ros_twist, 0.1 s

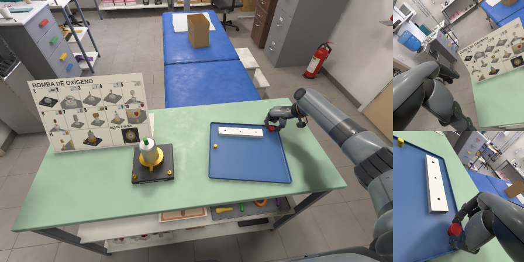R 634 -431 30, 0 0 -100, 77 64 0, 10, tips 15 26 123, 25 62 125, 6 44 71, -13 40 63. L 358 422 456, -1 0 -100, -95 -30 1, 96, tips 17 13 122, 29 -106 123, 6 -107 125, -18 -107 121. Base. Head -8 50. Camera 126 -11 678, 63 -9 -77, -14 -99 0

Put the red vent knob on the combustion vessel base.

right_twist: {linear: {x: 0.000, y: 0.000, z: 0.000}, angular: {x: 0.00, y: 0.00, z: 0.00}}
right_gripper: {position: 0.000}
right_thumb: {thumb_x: 0.000, thumb_y: 0.000, thumb_z: 0.000}
right_index: {index_x: 0.000, index_y: 0.000, index_z: 0.000}
right_middle: {middle_x: 0.000, middle_y: 0.000, middle_z: -0.016}
right_ring: {ring_x: 0.000, ring_y: 0.000, ring_z: -0.017}
left_twist: {linear: {x: 0.000, y: 0.000, z: 0.000}, angular: {x: 0.00, y: 0.00, z: 0.00}}
left_gripper: {position: 0.096}
left_thumb: {thumb_x: 0.000, thumb_y: 0.000, thumb_z: 0.000}
left_index: {index_x: 0.000, index_y: 0.000, index_z: 0.000}
left_middle: {middle_x: 0.000, middle_y: 0.000, middle_z: 0.000}
left_ring: {ring_x: 0.000, ring_y: 0.000, ring_z: 0.000}
cmd_vel: {linear: {x: 0.000, y: 0.000}, angular: {z: 0.00}}
head: {pan: 0.00, tilt: 0.00}
